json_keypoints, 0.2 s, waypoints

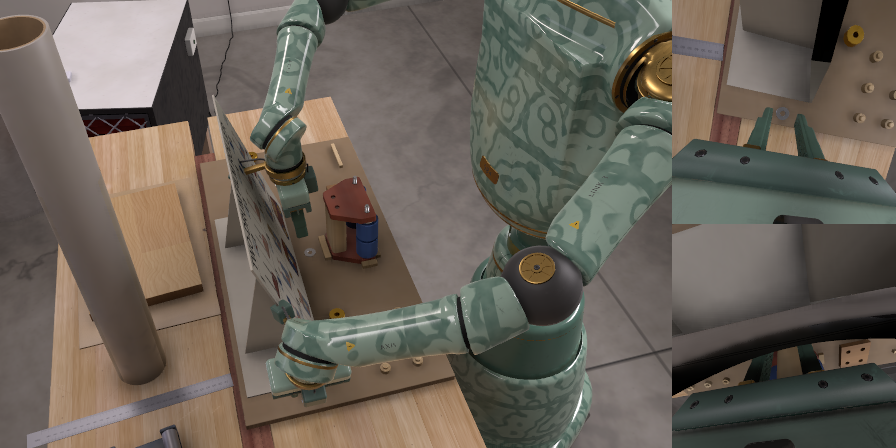R 475 -82 95, -9 0 -100, -9 -100 1, 32. L 558 225 57, -4 -35 -93, -100 9 0, 32. Base. Camera 679 791 959, -21 -68 -70, -94 33 -3
{"right": {"points": [485.9, -82.6, 214.4, 477.0, -56.2, 94.8, 472.3, -108.1, 95.0]}, "left": {"points": [562.3, 267.3, 169.3, 532.3, 227.1, 57.3, 583.7, 222.5, 57.1]}, "base": [0.0, 0.0, 0.000]}

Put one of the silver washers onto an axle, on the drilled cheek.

{"right": {"points": [481.1, -80.9, 204.4, 472.3, -54.5, 84.8, 467.6, -106.5, 85.0]}, "left": {"points": [561.6, 267.0, 169.4, 531.6, 227.7, 57.1, 583.0, 223.0, 56.9]}, "base": [0.0, 0.1, 0.000]}
